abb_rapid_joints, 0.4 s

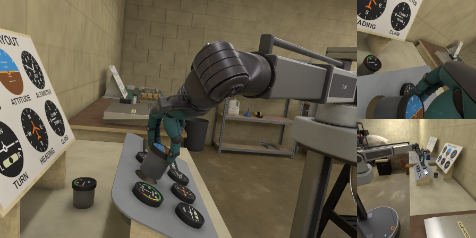R joints -18 90 257 -49 -104 92, 761 74 200, -10 -23 -97, 13 -97 22, 52, tips 15 13 122, 24 79 123, 6 80 123, -8 28 65, -17 31 56. Torso joints 669. Base. Camera 1009 572 368, -48 -86 -18, -88 47 11
MoveAbsJ [-17.8,90.2,257.3,-48.8,-103.8,92.1], vmax, fine, tool0;
g_MoveTo 51.6;
Set_thumb [14.5,13.1,122.4];
Set_index [23.6,79.2,122.9];
Set_middle [6.5,80.2,123.1];
Set_ring [-8.2,28.4,64.9];
Set_little [-16.6,31.0,56.4];
Set_torso [669.2];
Set_base [0.0,0.0,0.0];

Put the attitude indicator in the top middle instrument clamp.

MoveAbsJ [-17.6,90.3,258.7,-48.1,-103.5,92.9], vmax, fine, tool0;
g_MoveTo 37.1;
Set_thumb [16.8,43.2,114.4];
Set_index [22.5,63.3,121.1];
Set_middle [5.7,62.1,118.8];
Set_ring [-8.4,28.5,63.1];
Set_little [-16.6,31.2,57.8];
Set_base [0.0,-0.1,0.0];
